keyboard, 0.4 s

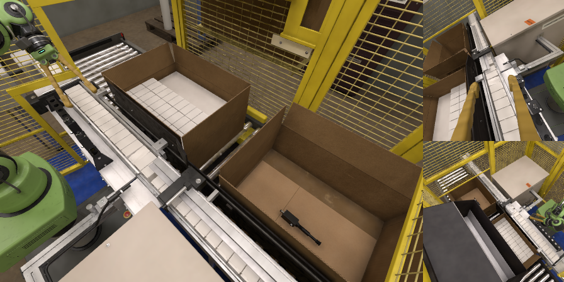R -416 417 499, 54 69 -48, -78 20 -60, 70. Camera 1515, 0 79 61, 100 0 0

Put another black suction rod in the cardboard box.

> a37 f34 s46 k8 q4 j7
